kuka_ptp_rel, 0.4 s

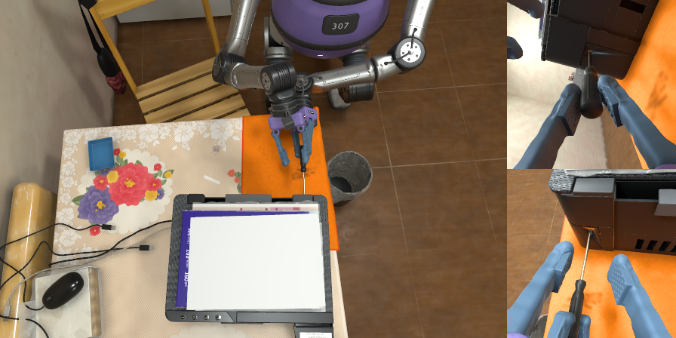R joints 54 20 -22 99 -152 89 43, 660 -208 174, 78 16 -60, -7 -94 -34, 36. L joints 68 -15 -92 67 -22 -78 -144, 608 -173 82, 100 -8 0, -4 -51 -86, 15. Torso joints 57. Camera 1012 -321 1142, -32 0 -95, 7 100 -2

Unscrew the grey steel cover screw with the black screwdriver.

R: PTP_REL {A1 -0.01, A2 0.00, A3 0.00, A4 -0.06, A5 0.01, A6 -0.04, A7 -0.02}
L: PTP_REL {A1 0.09, A2 -0.16, A3 0.07, A4 -0.85, A5 0.05, A6 0.68, A7 0.17}
L: GRIP(0.0)
